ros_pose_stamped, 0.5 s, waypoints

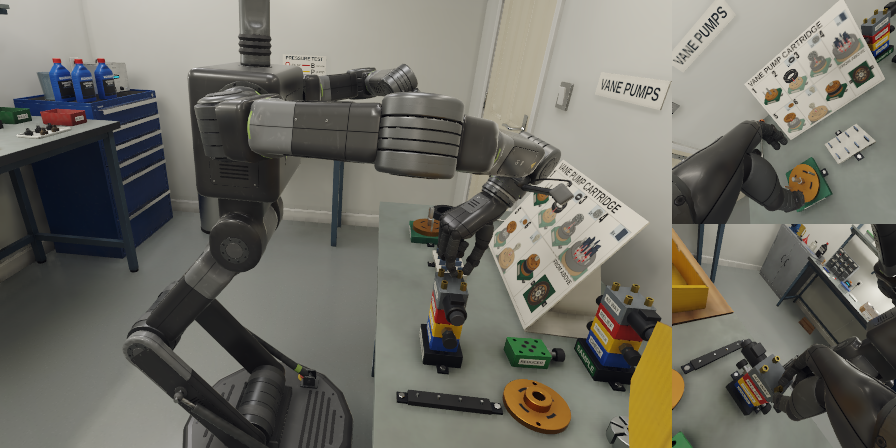R 423 -231 170, 0 0 -100, -93 -36 0, 2, tips 15 34 124, 16 59 125, 6 43 74, -10 40 66, -21 39 59. L 414 190 247, 0 0 -100, -100 2 0, 72, tips 15 -3 125, 23 -90 126, 6 -91 126, -10 -40 66, -22 -39 59. Base. Camera 245 -865 530, -7 91 -41, 99 9 4
right_pose: {position: {x: 0.4229, y: -0.2306, z: 0.1695}, orientation: {x: -0.825, y: 0.566, z: 0.001, w: 0.001}}
right_gripper: {position: 0.0022}
right_thumb: {thumb_x: 0.0149, thumb_y: 0.0342, thumb_z: 0.1242}
right_index: {index_x: 0.0156, index_y: 0.0594, index_z: 0.1252}
right_middle: {middle_x: 0.0062, middle_y: 0.0434, middle_z: 0.0740}
right_ring: {ring_x: -0.0096, ring_y: 0.0400, ring_z: 0.0659}
right_little: {little_x: -0.0214, little_y: 0.0392, little_z: 0.0591}
left_pose: {position: {x: 0.4137, y: 0.1900, z: 0.2468}, orientation: {x: -0.701, y: 0.713, z: -0.002, w: 0.001}}
left_gripper: {position: 0.0725}
left_thumb: {thumb_x: 0.0148, thumb_y: -0.0029, thumb_z: 0.1246}
left_index: {index_x: 0.0233, index_y: -0.0903, index_z: 0.1256}
left_middle: {middle_x: 0.0059, middle_y: -0.0905, middle_z: 0.1256}
left_ring: {ring_x: -0.0100, ring_y: -0.0401, ring_z: 0.0659}
left_little: {little_x: -0.0215, little_y: -0.0393, little_z: 0.0591}
base: {forward: 0.0000, left: 0.0000, turn_left: 0.000}

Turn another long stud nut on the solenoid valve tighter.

right_pose: {position: {x: 0.4223, y: -0.2309, z: 0.1697}, orientation: {x: -0.845, y: 0.535, z: -0.002, w: 0.002}}
right_gripper: {position: 0.0000}
right_thumb: {thumb_x: 0.0176, thumb_y: 0.0580, thumb_z: 0.1147}
right_index: {index_x: 0.0197, index_y: 0.0367, index_z: 0.1156}
right_middle: {middle_x: 0.0062, middle_y: 0.0435, middle_z: 0.0711}
right_ring: {ring_x: -0.0096, ring_y: 0.0400, ring_z: 0.0634}
right_little: {little_x: -0.0214, little_y: 0.0392, little_z: 0.0571}
left_pose: {position: {x: 0.4136, y: 0.1901, z: 0.2469}, orientation: {x: -0.701, y: 0.713, z: -0.002, w: 0.001}}
left_gripper: {position: 0.0726}
left_thumb: {thumb_x: 0.0149, thumb_y: -0.0023, thumb_z: 0.1245}
left_index: {index_x: 0.0233, index_y: -0.0906, index_z: 0.1256}
left_middle: {middle_x: 0.0059, middle_y: -0.0907, middle_z: 0.1257}
left_ring: {ring_x: -0.0101, ring_y: -0.0400, ring_z: 0.0657}
left_little: {little_x: -0.0210, little_y: -0.0394, little_z: 0.0589}
base: {forward: 0.0001, left: 0.0000, turn_left: 0.000}
